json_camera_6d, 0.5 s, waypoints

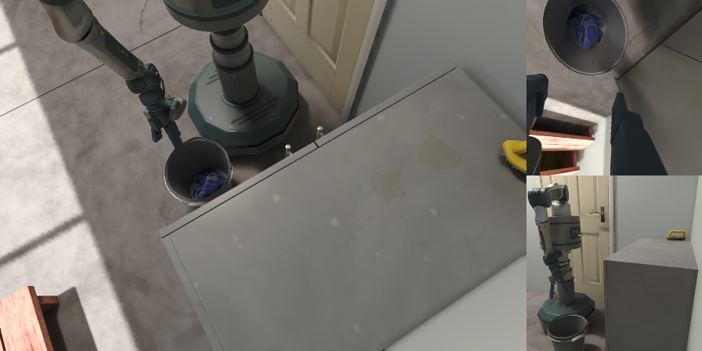R -281 -96 1109, 24 72 66, 81 23 -54, 90. Camera 1498, -7 -34 -94
{"arm": {"position": [-0.281, -0.096, 1.109], "rotation": [0.539, -0.659, 0.525, 0.808, 0.229, -0.542], "gripper": 0.090}}

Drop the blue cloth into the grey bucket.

{"done": true}
